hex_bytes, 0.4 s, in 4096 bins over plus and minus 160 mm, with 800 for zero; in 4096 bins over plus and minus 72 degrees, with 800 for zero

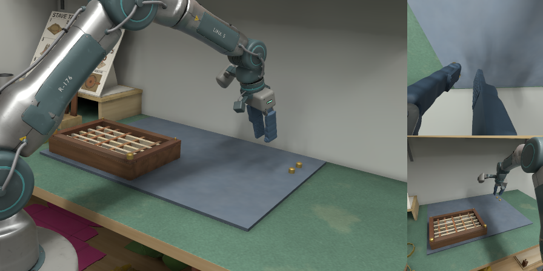R 185 386 1196, 27 93 26, -57 -7 82, 30. Base. Camera 506, 2 32 95, 100 -6 0

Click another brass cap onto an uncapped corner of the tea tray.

4466ABA8F7FD71795EABF800800800
